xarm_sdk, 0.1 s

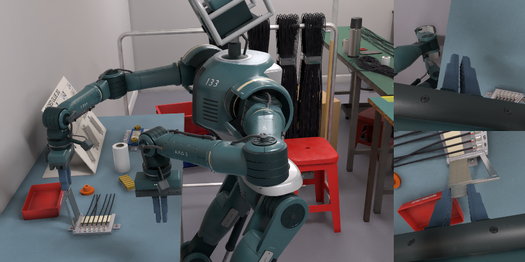R 556 -33 918, 2 0 -100, 29 96 0, 24. L 339 266 933, -1 0 -100, 96 -30 -1, 5. Base. Camera 542 1271 1598, -27 -88 -39, -95 31 -4
right.set_servo_cartesian([555.9, -32.9, 918.4, 180.0, 1.0, 162.9])
right.set_gripper_position(185)
left.set_servo_cartesian([338.8, 265.9, 932.6, -179.6, -0.1, 72.8])
left.set_gripper_position(36)
base.move(0.0, 0.0, 0.0)

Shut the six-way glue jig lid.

right.set_servo_cartesian([520.1, -21.0, 917.6, 179.9, 0.4, 162.7])
right.set_gripper_position(161)
left.set_servo_cartesian([339.0, 265.9, 932.7, -179.6, -0.2, 72.8])
left.set_gripper_position(57)
base.move(0.0, -0.2, 0.0)
